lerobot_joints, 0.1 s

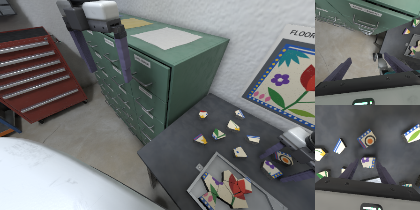R joints 77 61 -84 107 -98 86 93, 437 -304 39, 0 0 -100, -74 -68 0, 70. L joints -16 131 36 107 131 -91 36, 374 303 312, 0 0 -100, 0 -100 0, 128. Torso joints 330. Base. Camera 143 33 500, 63 29 -72, 41 -91 0
{"right_j1.pos": 77.1, "right_j2.pos": 61.3, "right_j3.pos": -84.3, "right_j4.pos": 106.8, "right_j5.pos": -97.5, "right_j6.pos": 86.4, "right_j7.pos": 92.9, "right_grip.pos": 55, "left_j1.pos": -15.8, "left_j2.pos": 130.8, "left_j3.pos": 36.2, "left_j4.pos": 107.2, "left_j5.pos": 131.5, "left_j6.pos": -90.8, "left_j7.pos": 36.3, "left_grip.pos": 100, "t1.pos": 329.9, "forward.pos": 0.0, "left.pos": 0.0, "turn_left.pos": 0.0}

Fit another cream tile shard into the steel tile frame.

{"right_j1.pos": 76.2, "right_j2.pos": 61.3, "right_j3.pos": -84.6, "right_j4.pos": 106.7, "right_j5.pos": -98.2, "right_j6.pos": 85.4, "right_j7.pos": 92.8, "right_grip.pos": 55, "left_j1.pos": -15.8, "left_j2.pos": 130.8, "left_j3.pos": 36.1, "left_j4.pos": 107.2, "left_j5.pos": 131.5, "left_j6.pos": -90.8, "left_j7.pos": 36.3, "left_grip.pos": 100, "t1.pos": 329.9, "forward.pos": -0.1, "left.pos": -0.1, "turn_left.pos": 0.0}
